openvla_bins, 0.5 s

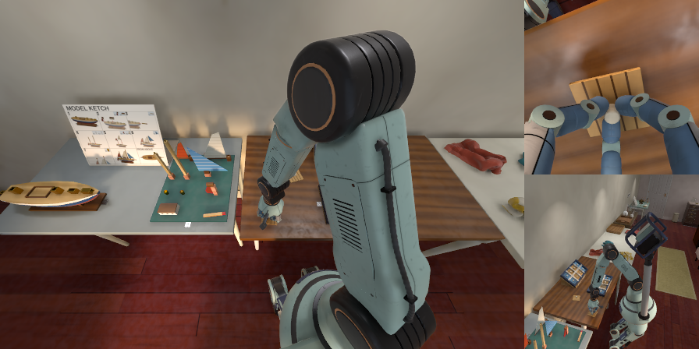R 32 170 728, -1 58 82, -65 -62 44, 9, tips 0 -12 146, 11 6 146, -12 6 146. Base. Camera 713, 0 -58 -82

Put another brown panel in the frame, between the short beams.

167 98 100 127 125 128 0 128 128 128 128 128 128 128 128 128 128 128 128
